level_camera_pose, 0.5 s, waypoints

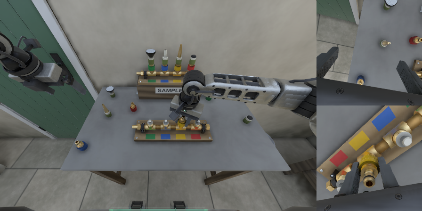R 104 410 263, 0 100 0, -89 0 46, 34. L -340 272 308, 0 94 34, 100 0 -1, 110. Base. Head 0 49. Camera 495, 0 75 66, 100 0 0
R526603316500600500411500546034 L415568327500594534600500499110 B500500500 E500500

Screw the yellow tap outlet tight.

R526603316500600500508500600000
